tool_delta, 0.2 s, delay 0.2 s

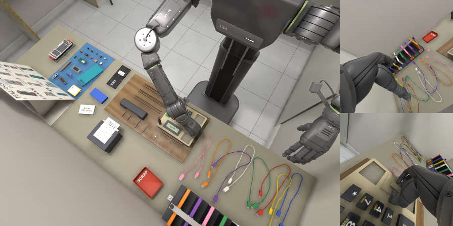R 91 877 246, 0 100 -1, 82 0 -57, 9, tips 15 24 89, 15 55 89, 6 36 62, -8 34 55, -18 33 50. L 348 529 108, 0 100 0, 58 0 81, 81, tips 13 10 103, 18 -89 104, 3 -90 105, -11 -90 102, -24 -88 86. Base. Camera 1738, -3 93 36, 100 3 0

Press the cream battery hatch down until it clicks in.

R499499486501501500493t500506500i500495500m500500497r500500497l501500498 L499496502500500500500 B500500500
